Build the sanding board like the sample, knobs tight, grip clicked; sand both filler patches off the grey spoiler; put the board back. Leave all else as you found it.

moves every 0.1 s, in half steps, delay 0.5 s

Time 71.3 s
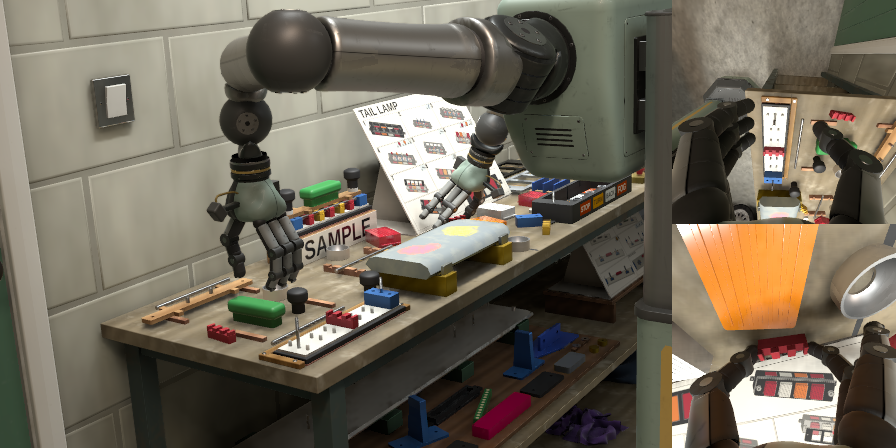C515 R559646800466591524427490433052t500463645i523590639m500533646r477589639e646540764 L462613604500600501422500563069t500543645i523459646m500457647r477458647e484526536

R472466425500476500500
R465472410500470500500i500499500r500501499e483486504
R464482402500466500500e476486506
R462488398500466500500
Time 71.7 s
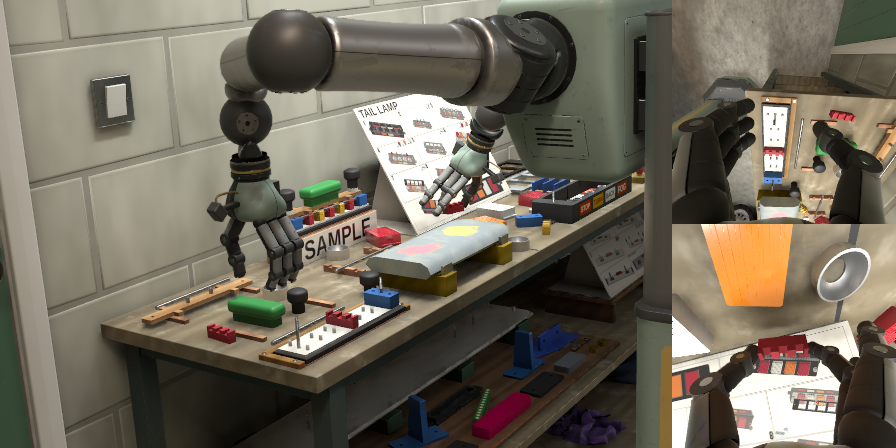C515 R558636797465591522429490430052t500463645i523585642m500533646r477585642e650538763 L462613604500600501422500563069t500543645i523459646m500457647r477458647e484526536

R462494394500466500500i500498501
R461494396500464500500
R462494398499464498500
R464494397497466499500e446488509
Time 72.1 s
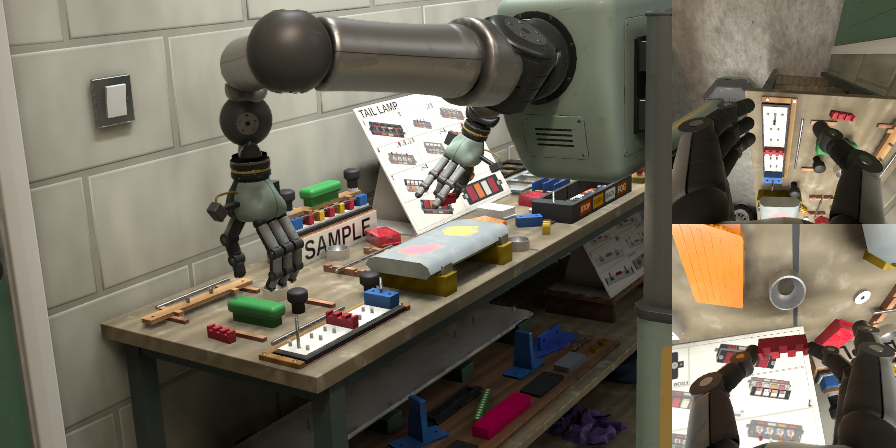C515 R551627779461591515446490417052t500463645i523582644m500533646r477587642e649535763 L462613604500600501422500563069t500543645i523459646m500457647r477458647e484526536

R463494395498466501500e438486507
R461494396500464500500e430488506
R462494398500464500500e423490503
R462494398500466500500e418492499
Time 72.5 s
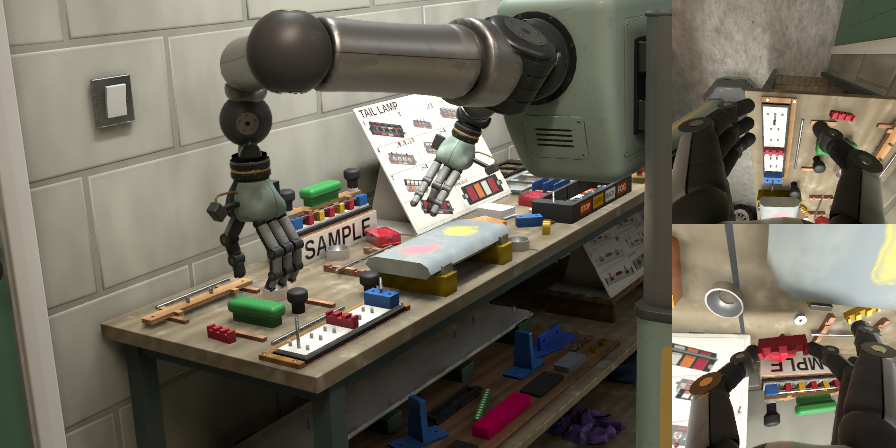C515 R543626759459591506466491406052t500463645i523580644m500533646r477584643e643534765 L462613604500600501422500563069t500543645i523459646m500457647r477458647e484526536

R464494397498466501500e417492494
R464494397498466501500
R461492396500464500500
R461494396500464500500
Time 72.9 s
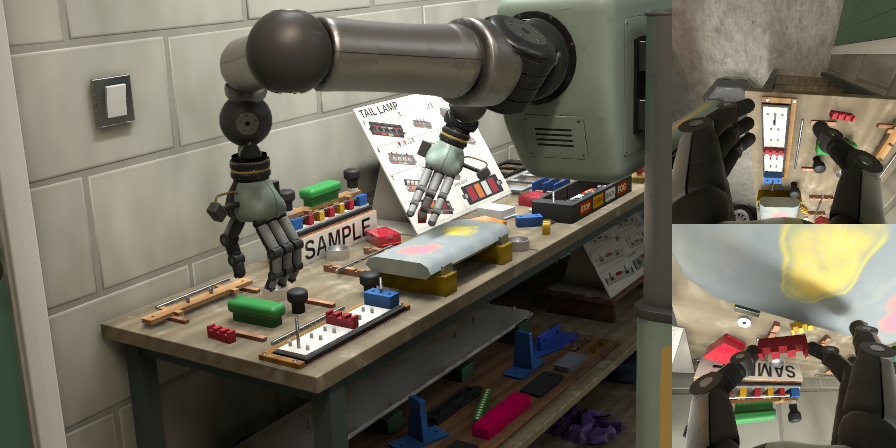C515 R534625733460591493495490401052t500463645i523580645m500533646r477584643e625531766 L462613604500600501422500563069t500543645i523459646m500457647r477458647e484526536

R462494398500466500500e405494471
R462492398498466501500e404492463
R461492396498466501500e405496457
R463494395500464500500e410498454
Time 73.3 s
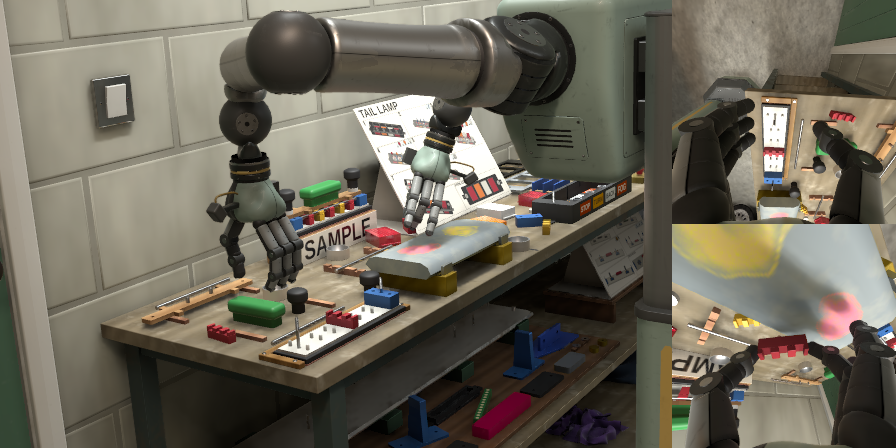C515 R527624714462591484517490402052t500463645i523580645m500533646r477584643e612530765 L462613604500600501422500563069t500543645i523459646m500457647r477458647e484526536

R464498397500464500500e413500447
R464502402500466500500e417506442
R466510408498470501500e424514442
R469522415498472501500e430518441
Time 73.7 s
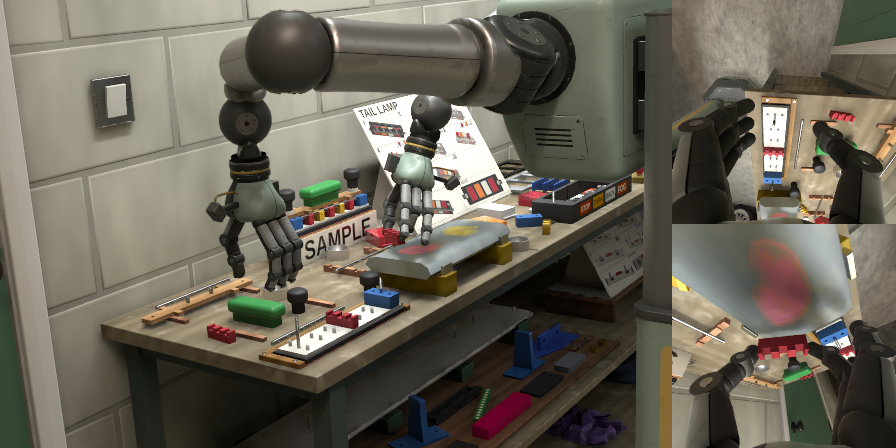C515 R518623691468591475542490410052t500463645i523580645m500533646r477584643e591528759 L462613604500600501422500563069t500543645i523459646m500457647r477458647e484526536

R476534434500476500500
R484542450500482500500
R490542471499490503500
R497536488499496503500
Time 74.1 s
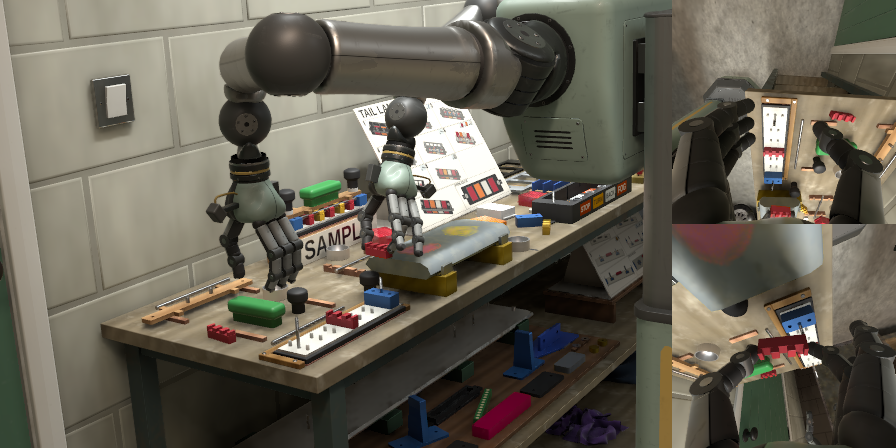C515 R510623669476591467564490424052t500463645i523580645m500533646r477584643e571528747 L462613604500600501422500563069t500543645i523459646m500457647r477458647e484526536

R502528496
R503520501500500500500
R503512501
hold
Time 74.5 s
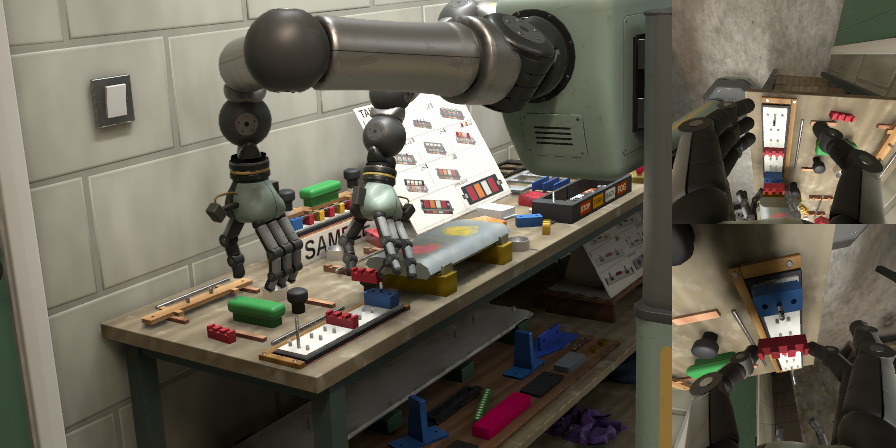C515 R504632652483591463577489438052t500464645i523580645m500533646r477584643e558535734 L462613604500600501422500563069t500543645i523459646m500457647r477458647e484525536

hold
hold
hold
hold
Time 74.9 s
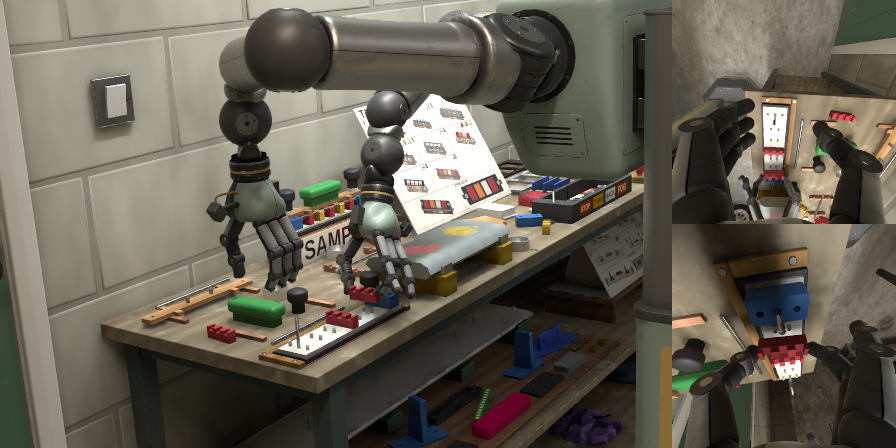C515 R503637651483591462578489438052t500464645i523580645m500533646r477584643e557538733 L462613604500600501422500563069t500543645i523459646m500457647r477458647e484525536

hold
R504498502
hold
hold
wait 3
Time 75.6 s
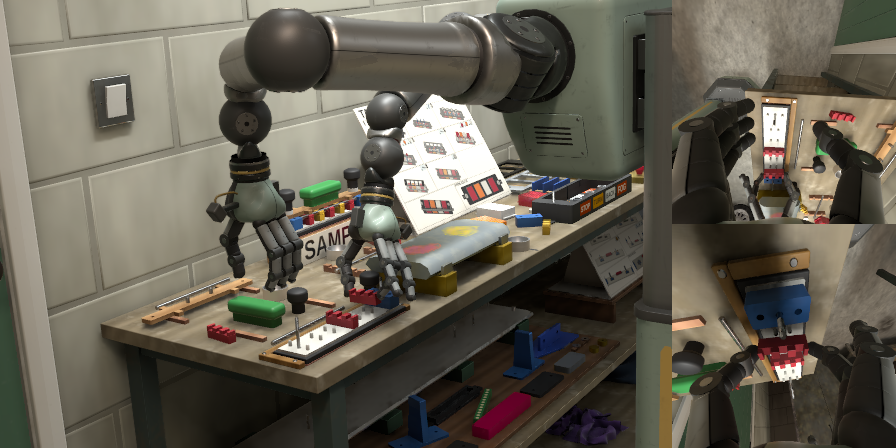C515 R503638651483591462578489438052t500464645i523580645m500533646r477584643e557538733 L462613604500600501422500563069t500543645i523459646m500457647r477458647e484525536

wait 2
R504500499499498503500
R504502499501498504500
R504504499
R505502497501498502500
R505502497501498504500
R504502499501498504500
R504504499
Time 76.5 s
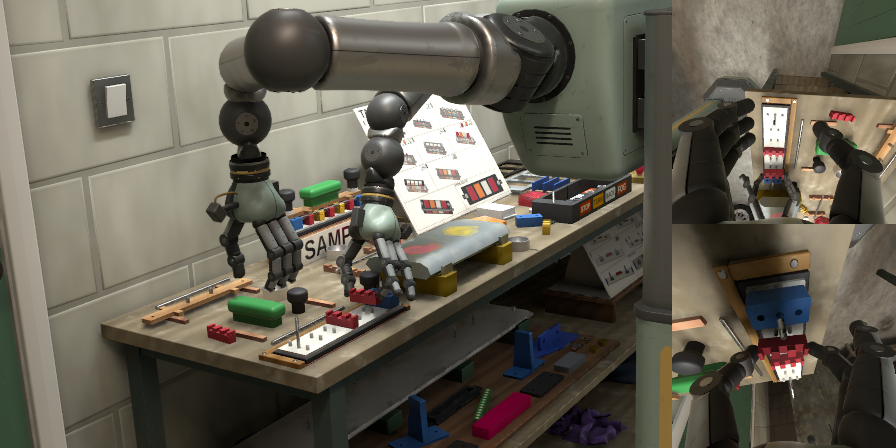C515 R504638651482591462578490439052t500464645i523580645m500533646r477584643e557539733 L462613604500600501422500563069t500543645i523459646m500457647r477458647e484525536

R504502499499498503500
R503502498501498504500
R504504499
R504506499
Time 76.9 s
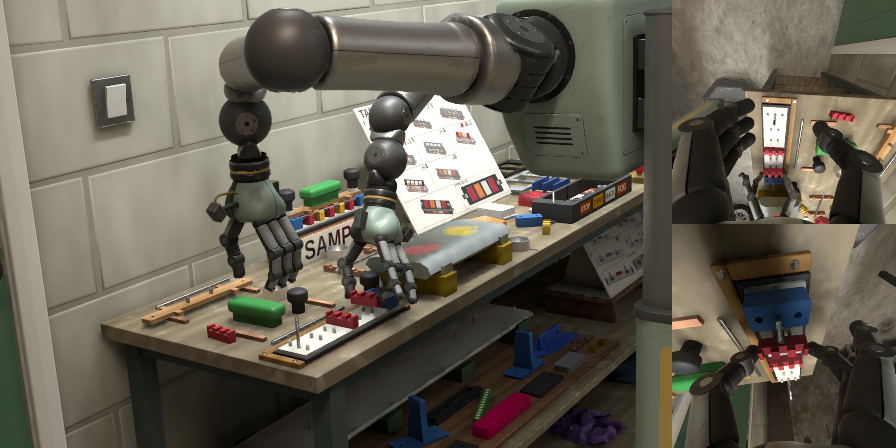C515 R504639651481591463579492440052t500464645i523580645m500533646r477584643e557539733 L462613604500600501422500563069t500543645i523459646m500457647r477458647e484525536

R503508501
R503510501
R502510499
R502508499
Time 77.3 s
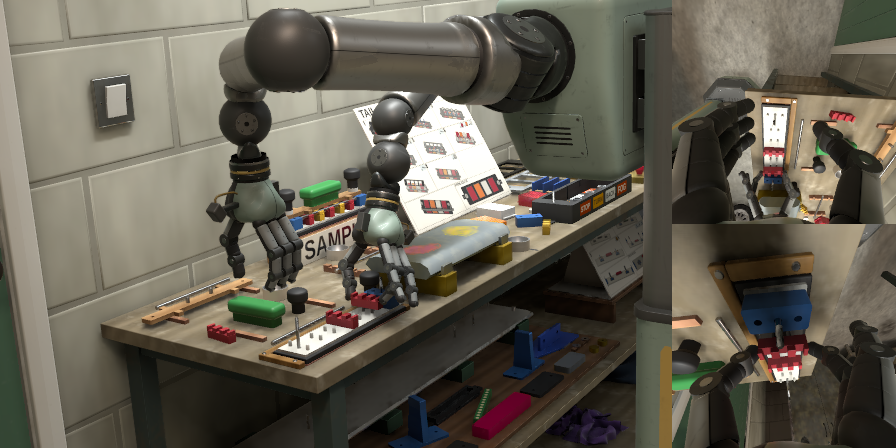C515 R504640651479590462580494441052t500464645i523580645m500533646r477584643e558540734 L462613604500600501422500563069t500543645i523459646m500457647r477458647e484525536

R503506501
R503498501
hold
hold
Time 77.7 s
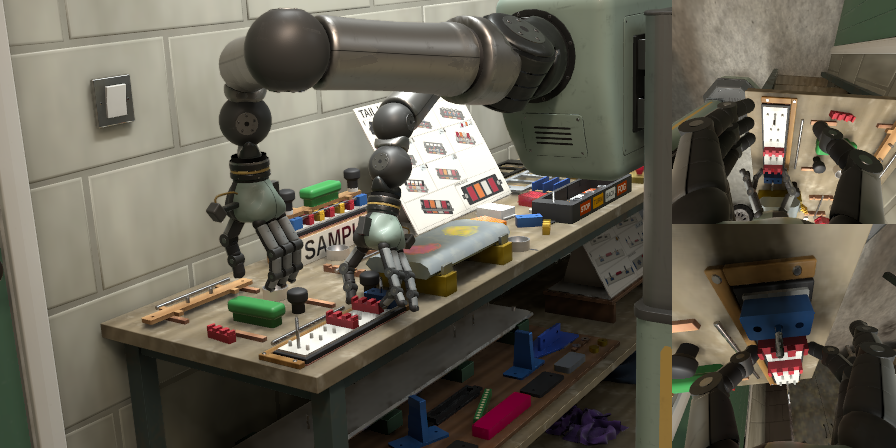C515 R504642651479590463580494441052t500463645i523580645m500533646r477584643e557541734 L462613604500600501422500563069t500543645i523459646m500457647r477458647e484525536

hold
hold
hold
Lt500501500i500497501m500499500r500497500
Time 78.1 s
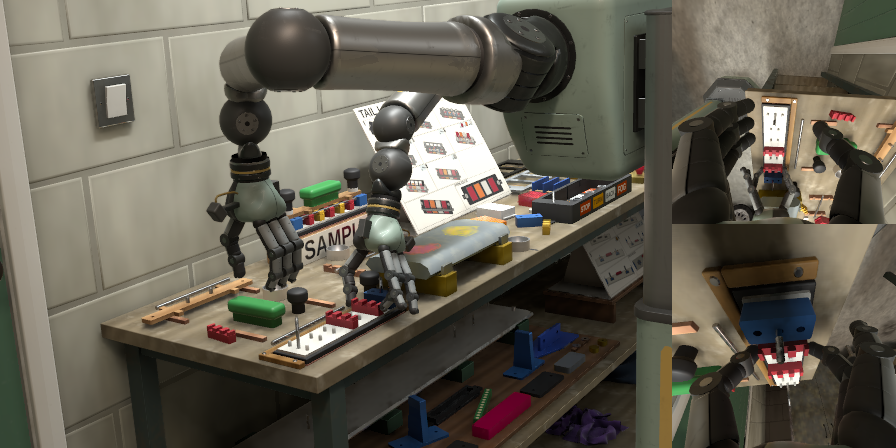C515 R504642651479590463580495441052t500464644i523580645m500533646r477584643e557542734 L462613604500600501422500563069t500543645i523459646m500457647r477458647e484525536

Lt500509502i500487501m500492502r500485501
Lt500517503i500466498m500481502r500470499
Lt500525501i500454490m500473500r500456491
Lt500523499i500460487m500477498r500455482
Lt500515498i500474487r500472486
Lt500511498i500486491r500486491
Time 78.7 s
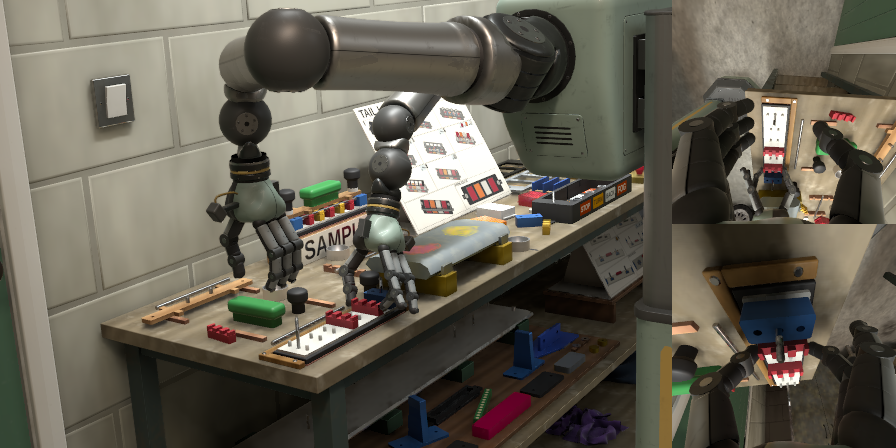C515 R504642651479590463580494441052t500464644i523580645m500533646r477584643e557542734 L462613604500600501422500563069t500544645i523457647m500457647r477457647e484525536

Lt500506498i500492494r500494495
Li500494496r500495496
Rt500509499i500499500m500486498r500503498 L501500504t500498499i500495496m500503500
Rt500501500i500499500m500499500r500501500 L496504512t500494500i500497498m500506500
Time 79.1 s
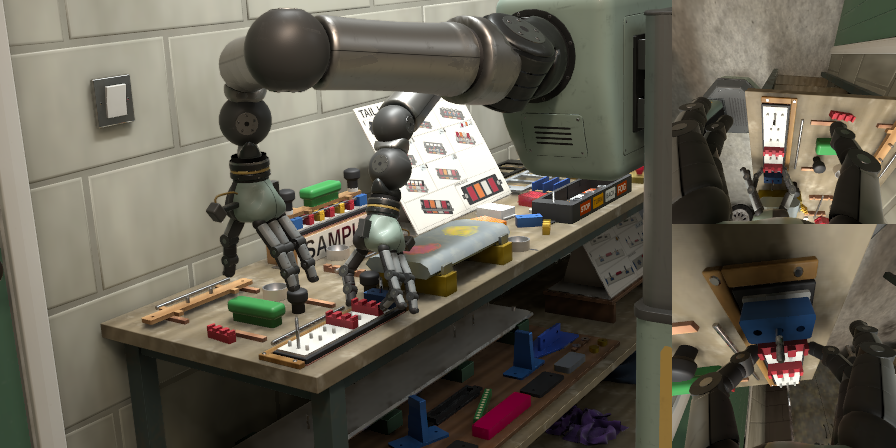C515 R504642651479590463580494441052t500464644i523580645m500533646r477584643e557542734 L462613604500600501422500563121t500568647i523411639m500430648r477409637e484525536

Rt500499500i500501500m500501500 L490510521500502500500t500491500m500509500
Ri500501500 L483518533499502498500t500489500m500510500
Rt500499500 L477522541499502498500t500490500m500511500
Rt500499500m500501500r500499501 L474526548497504499500t500492500m500511500
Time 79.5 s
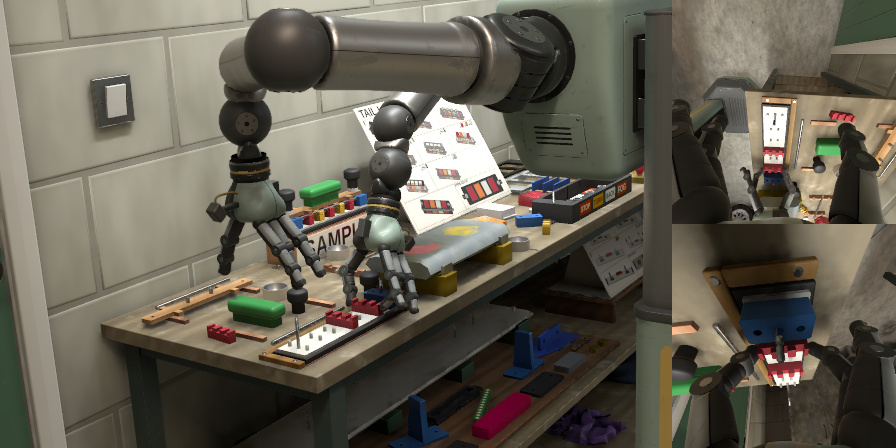C515 R504642651479590463580494441052t500464644i523580645m500533646r477584643e557542734 L462613604500600501422500563126t500575645i523399630m500427647r477399630e484525536

Rt500495500i500504498m500505500r500503498 L472528552t500494500m500511500
Rt500493500i500512493m500508500r500510493 L470528553500502500500t500494499m500511499
R503492501t500494500i500513492m500506500r500514490 L470528553499504498500t500494499m500511499
R504478499t500497500i500512492m500503500r500512491 L470528553t500493500m500504500e477498577
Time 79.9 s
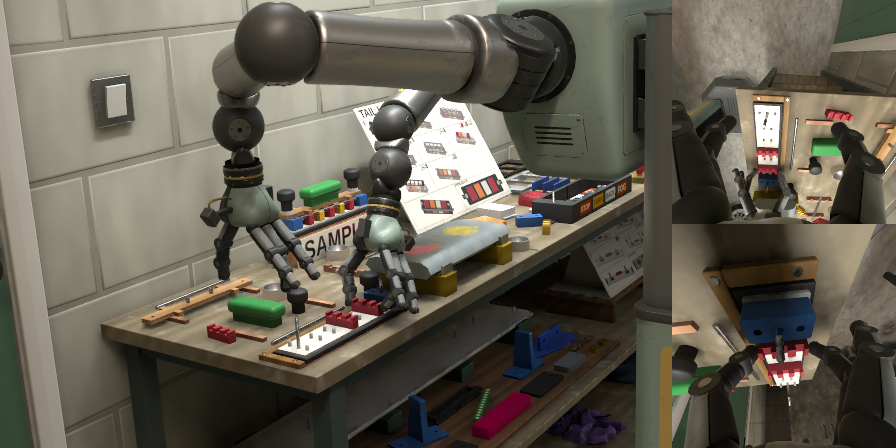C515 R504642651479590463580494441056t500462645i523580645m500536646r477584643e557542734 L459616610501600500423501563109t500565645i523397629m500438647r477397629e481524541

R505466504i500511492r500508494 L470526553500504500500t500492500m500504501
R512460514i500510492 L471526550500504500500t500491500m500503501
R524462530503500498500r500504497 L476524544t500494500m500501500
R540464550505498497500i500504496r500504497 L480520539498502501500t500499500i500501501m500508499r500501501e490522554
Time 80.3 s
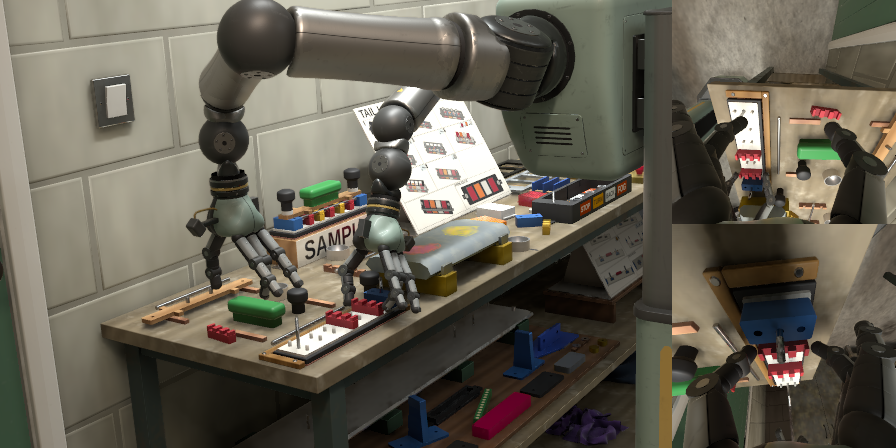C515 R504642651479590463580494441067t500457645i523589640m500542646r477589640e557542734 L451624623503600498425503566086t500556645i523397629m500453646r477397629e473522559

R552470569507498496500r500504497 L484514530t500502500i500501500m500501500r500499500e492526543
R559478579507500496500r500504496 L490510521t500499500e495520529
R563482581509500496500r500504496 L496504512500500500500t500496499m500498500
R563482581509500496500e561466542 L501500504t500495500
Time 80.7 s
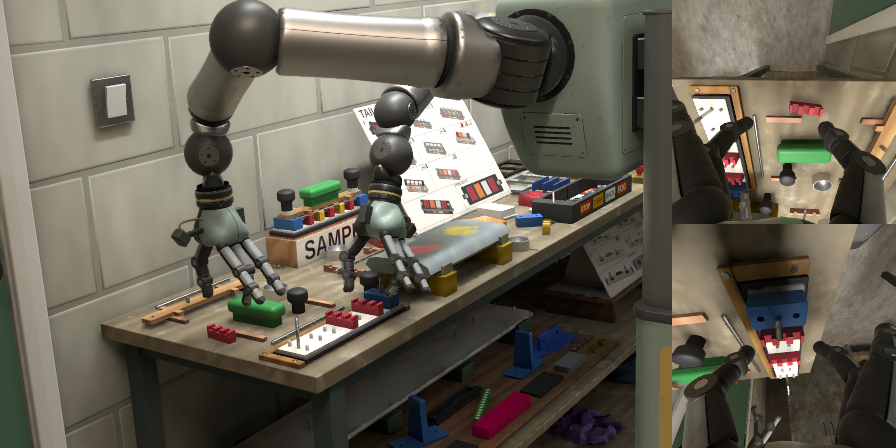C515 R506636653479590463580494441068t500456645i523599632m500542646r477595636e559538735 L445630632504600498426504567075t500549645i523397629m500456647r477397629e470523571

R562482584508500495500e564466539 Lt500494500i500497497m500510499r500501501
R562484584508498495500e567472537 Lt500499500i500495496m500499500r500499499
R563486581508498495500r500504497e571476535 Lt500499500i500496496m500498500
R563484585508500495500
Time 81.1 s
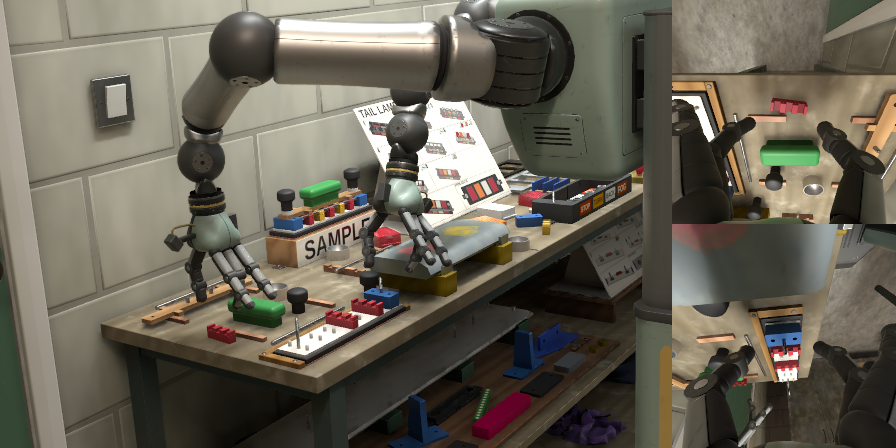C515 R518630670482593468581496441068t500456645i523602629m500542646r477597634e572529747 L441633639504600497427505568072t500548645i523401633m500458647r477398629e468527580

R562482584508500495500 L503498501i500496496
R563484581510500493500r500504496 Li500496496
R561484582510500493500e573480517 Li500496496
R562484584508500495500r500504497e581482514
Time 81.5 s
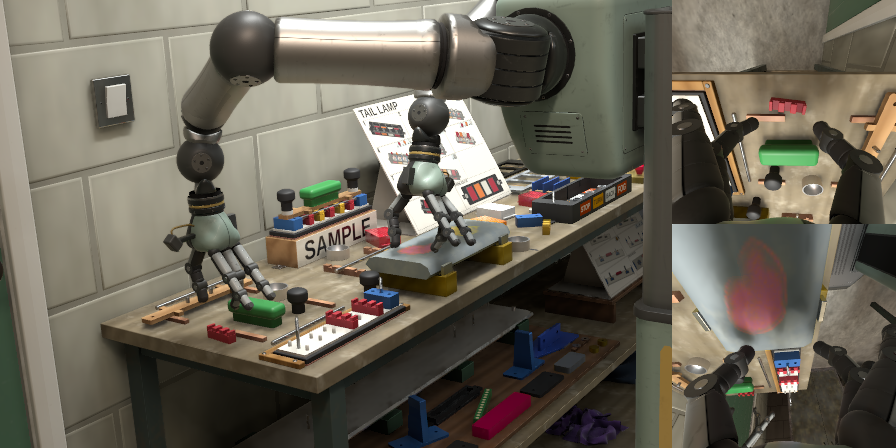C515 R529627686485595474581497441068t500456645i523602629m500542646r477597634e583524754 L441633639504600497427505568065t500544645i523401633m500462647r477398630e468527580

R561484582509500496500r500502498e581488511
R561484582508500495500r500504496e584502512
R562484584508500495500r500502498e585516509
R562484584510500493500e580516505 Li500496496
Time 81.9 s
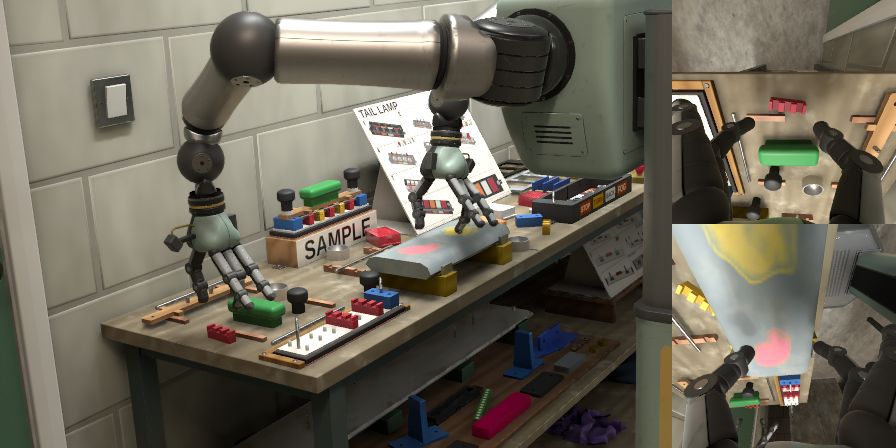C515 R542623705489597480581497441068t500456645i523602629m500542646r477600632e601520761 L442633639504600497427505568068t500544645i523402633m500458646r477399630e468527580

R562484584510498493500e574508500
R561484582510500493500e566506495
R558484581511500495500e565508493
R560484580511500495500e558512491 Li500496496
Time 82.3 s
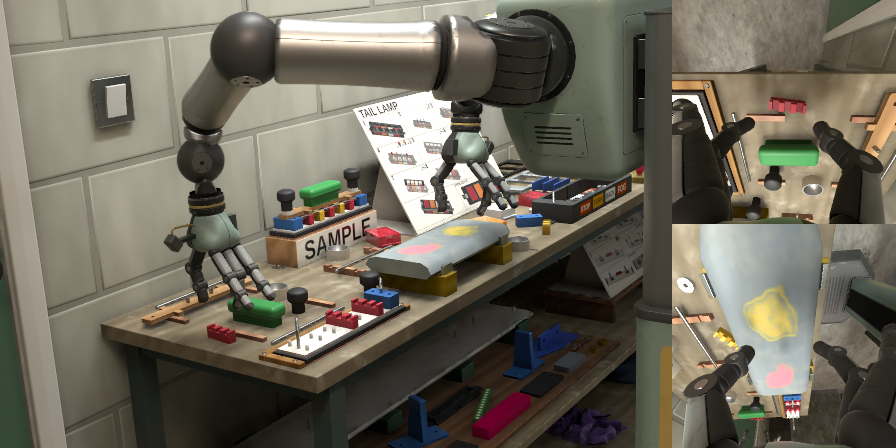C515 R555620723492599485580498441068t500456645i523602629m500542646r477602630e620517764 L442633639504600497427505568068t500544645i523402633m500458646r477399630e468527580

R560484580508500495500e553514489
R555484574508500495500e546510489
R545488561508500495500
R531490544
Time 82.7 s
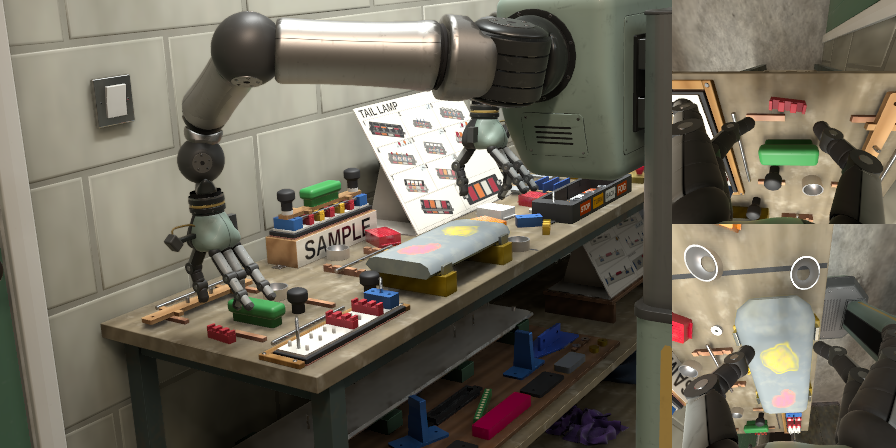C515 R568616742496600492581499441068t500456645i523602629m500542646r477603629e638520764 L442633639504600497427505568068t500544645i523402633m500458646r477399630e468527580

R520494527503500498500 Li500496496
hold
hold
R501498497
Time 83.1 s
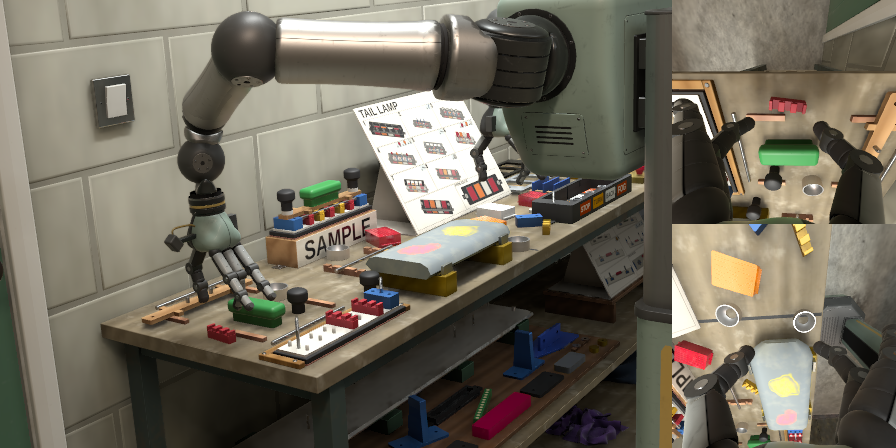C515 R580613759499600497581500441068t500456645i523602629m500542646r477603629e651524762 L442633639504600497427505568068t500544645i523403634m500458646r477399630e468527581

Li500496497
hold
hold
Li500496496
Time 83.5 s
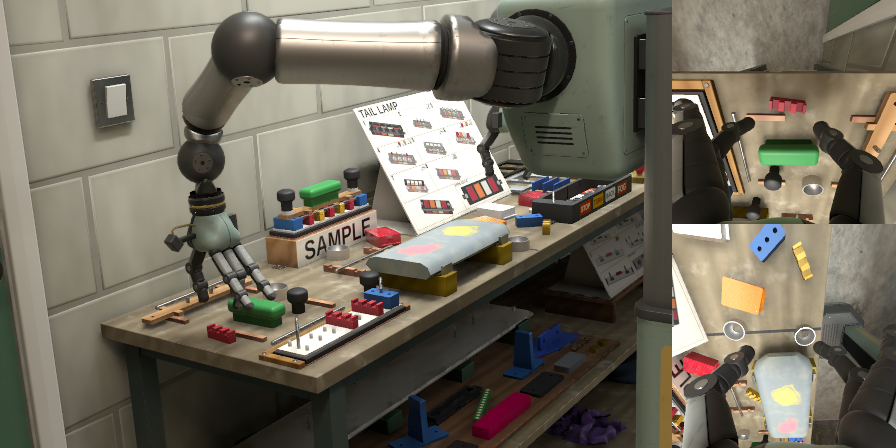C515 R584613764500600499581500441068t500456645i523602629m500542646r477603629e655525760 L442633639504600497427505568068t500544645i523403634m500458646r477399630e468527581

hold
Li500496497
Li500498498
Li500496496
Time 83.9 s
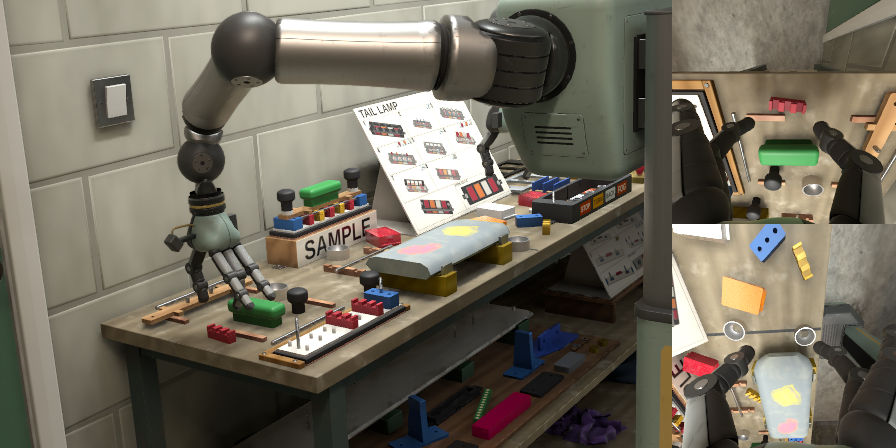C515 R584613764500600499581500441068t500456645i523602629m500542646r477603629e655525761 L442633639504600497427505568068t500544645i523401633m500458646r477399630e468527581

L501508497500502500500i500498498
L498528497500504500500
L496544498500506500500
R501498497 L497548499
L499542498t500497500m500503500
L501532497t500494500m500507500
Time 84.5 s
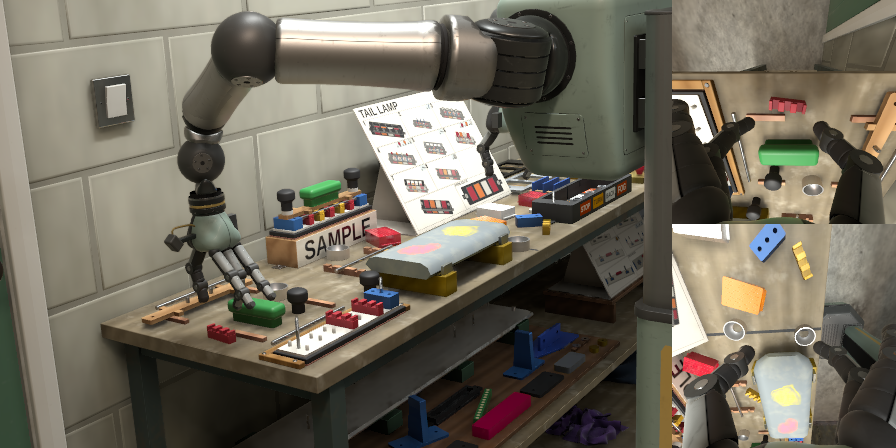C515 R584613764500600499581500441068t500456645i523602629m500542646r477603629e655525761 L442633639504600497427505568068t500544645i523399630m500458646r477399630e468527581

L502520499t500490500m500510500
L502508499500502500500t500499500m500502500
Lt500493499i500503502m500509499r500500499
Lt500488498i500506505m500518496r500503502
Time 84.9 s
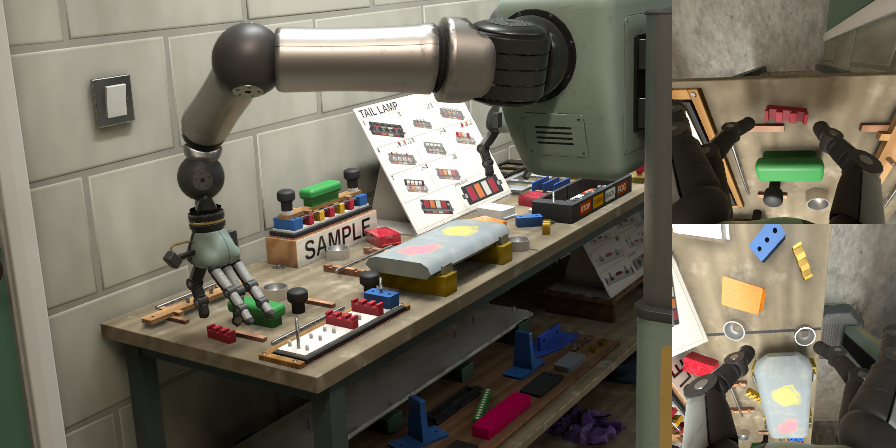C515 R584613764500600499581500441068t500456645i523602629m500542646r477603629e655525761 L441642639504600496429506570068t500544645i523397629m500458646r477399630e468532583

Lt500483496i500506505m500526493r500506505
Li500506505m500524494r500506505
Lt500482496i500506505m500525493r500505503
Li500507505r500504503
